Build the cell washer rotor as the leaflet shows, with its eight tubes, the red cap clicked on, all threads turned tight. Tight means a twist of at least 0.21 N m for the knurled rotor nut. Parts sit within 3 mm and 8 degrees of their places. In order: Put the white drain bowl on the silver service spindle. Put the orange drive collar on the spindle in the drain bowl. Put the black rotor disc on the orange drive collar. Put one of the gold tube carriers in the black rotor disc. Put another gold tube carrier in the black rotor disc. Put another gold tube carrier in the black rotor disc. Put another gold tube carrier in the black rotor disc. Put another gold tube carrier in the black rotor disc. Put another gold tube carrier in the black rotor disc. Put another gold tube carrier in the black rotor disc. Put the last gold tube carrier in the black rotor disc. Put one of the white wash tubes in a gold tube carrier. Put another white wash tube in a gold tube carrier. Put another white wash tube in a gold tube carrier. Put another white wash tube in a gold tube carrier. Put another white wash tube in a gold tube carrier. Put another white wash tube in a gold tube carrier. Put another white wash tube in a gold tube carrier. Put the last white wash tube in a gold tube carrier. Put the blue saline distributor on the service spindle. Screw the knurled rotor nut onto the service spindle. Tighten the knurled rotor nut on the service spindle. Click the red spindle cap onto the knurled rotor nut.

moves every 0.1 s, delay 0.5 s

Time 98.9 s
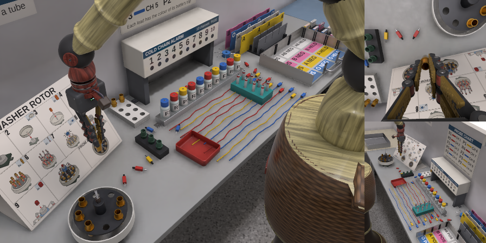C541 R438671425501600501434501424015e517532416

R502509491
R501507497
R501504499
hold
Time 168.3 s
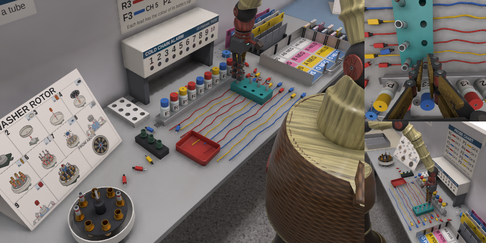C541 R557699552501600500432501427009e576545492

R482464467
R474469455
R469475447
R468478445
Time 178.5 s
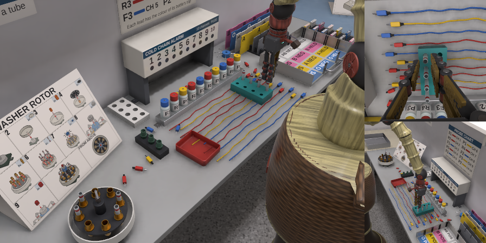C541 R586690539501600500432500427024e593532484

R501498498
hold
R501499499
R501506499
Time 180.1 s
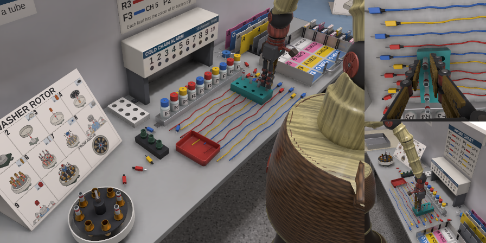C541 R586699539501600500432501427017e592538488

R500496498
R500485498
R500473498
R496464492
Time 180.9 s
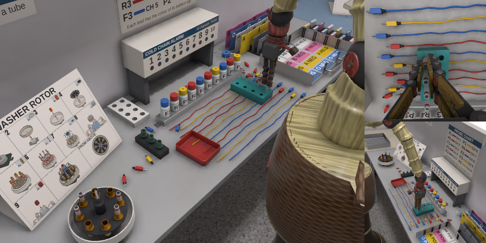C541 R586697539501600500432501427009e592536487

R463480448
R463483448
R463485448
R462488447
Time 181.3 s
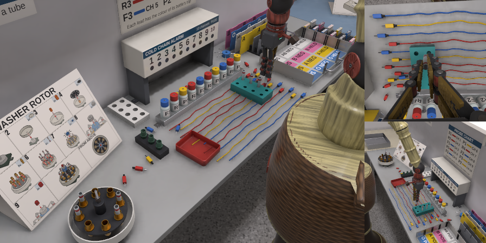C541 R580681530501600501432501427009e590524477

R461488447
R461489447
R461490447
R461491446
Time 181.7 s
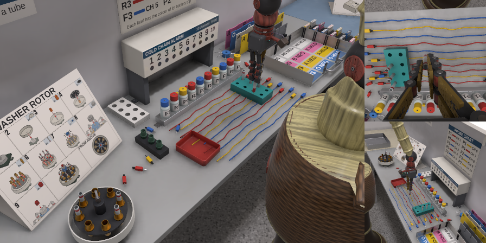C541 R565673509502600501432502427009e583514462

R460491446
R460492446498500502500
R460493447
R460493447
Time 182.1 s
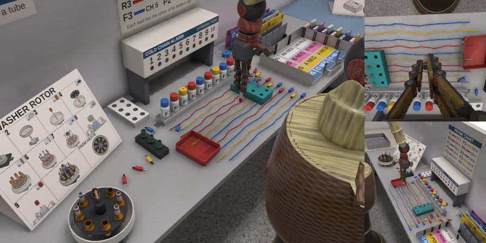C541 R549669488502600501432502427009e576508447

R459493448
R459494448
R459495448
R458495448
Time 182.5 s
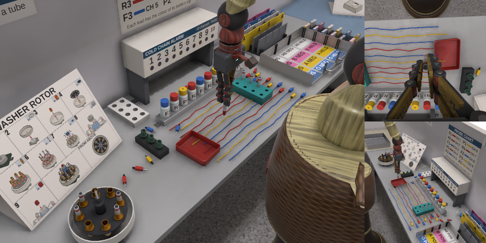C541 R533666466502600501432502427009e569505434

R458495448
R458496449
R458497449
R458498450
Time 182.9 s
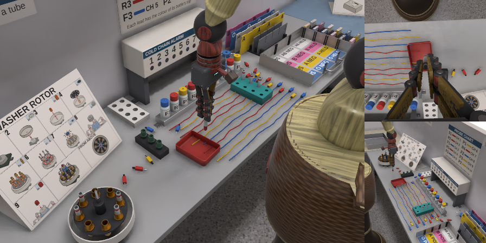C541 R516664445502600502432502427009e563504423

R457498451498500501500
R457498451
R456499451
R455500452
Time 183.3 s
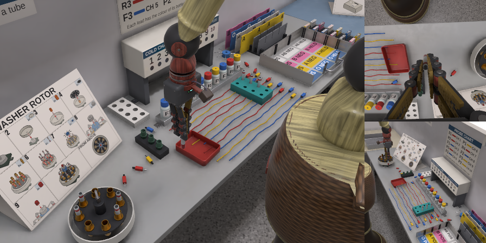C541 R499662423502600502432502427009e555505414

R454501453
R453502455
R452505457
R452507462
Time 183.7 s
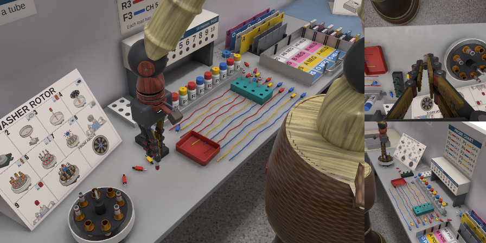C541 R481662403502600501432502427009e545509404

R454509468
R462510480
R471510491
R481509500
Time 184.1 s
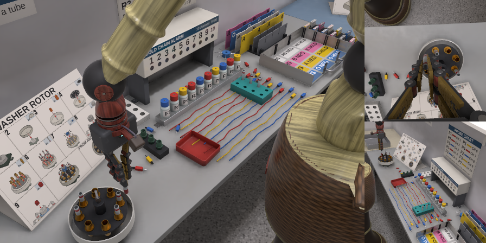C541 R462663384502600501432502427009e534516395

R488507504
R494505503
R499503501
hold
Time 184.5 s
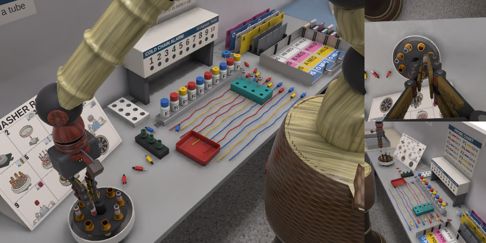C541 R444668372502600501432502427009e522527388

hold
hold
hold
hold
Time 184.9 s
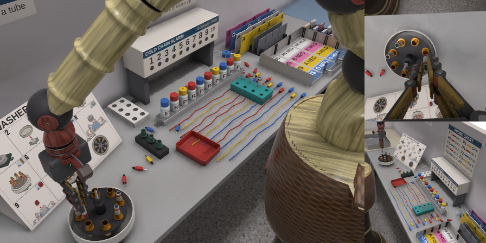C541 R439671373501600500432501427008e518532388

hold
R502498502
hold
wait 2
R503506500
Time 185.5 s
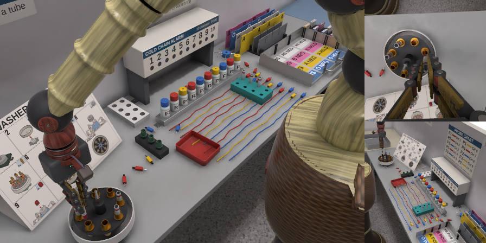C541 R439671373501600500432501427008e517533388

R504513499
R504517499
R502515499
R501519500
R502523501
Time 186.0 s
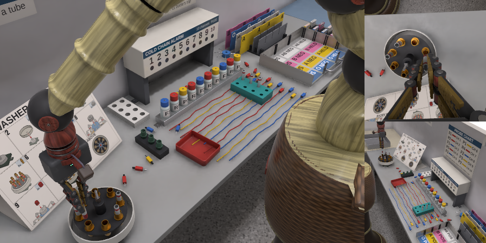C541 R439671373501600500432501427008e517533388

R502523501
R501517501500500501510
R502508501500500501509
Re490503498
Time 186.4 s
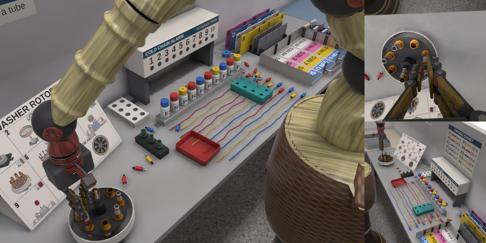C541 R440678373501600500432501427008e515536387

hold
hold
hold
hold
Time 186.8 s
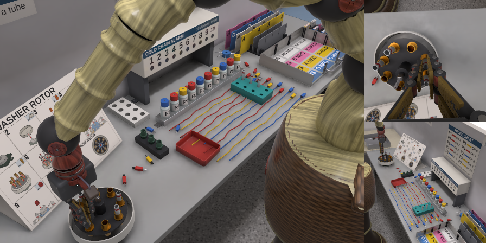C541 R440688373502600500432501427008e512543387

hold
hold
hold
R502496500
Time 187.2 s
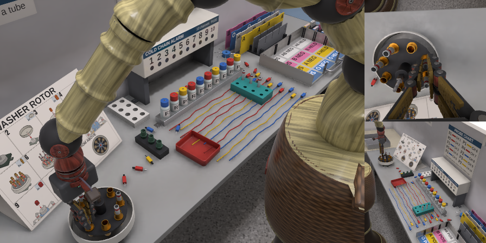C541 R440688373501600500432501427008e511542387

R503486500
R507475500500500500506
R523473505
R541479512
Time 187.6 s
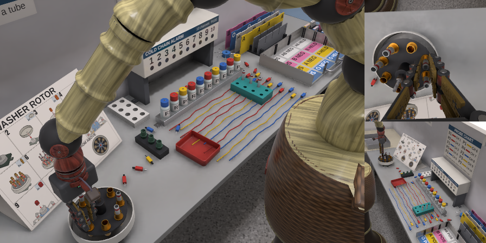C541 R440688373501600500432501427018e511542387

R551487526
R551490537
R549494545
R546496548
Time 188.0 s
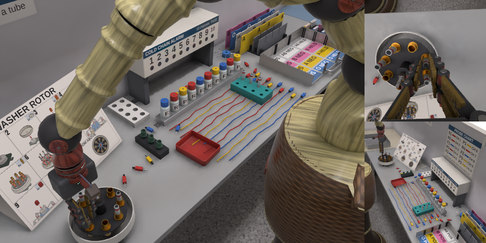C541 R441684373501600500432501427018e513538387

R545498549
R544498550
R544498551
R543498552
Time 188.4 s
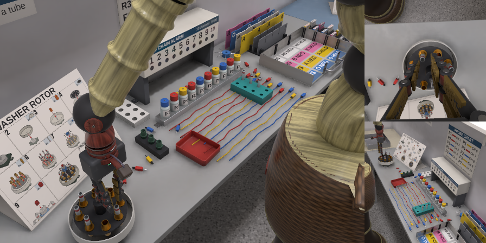C541 R459677382500600500432500427024e524526392

R542499553
R541500553
R541500553
R541500554
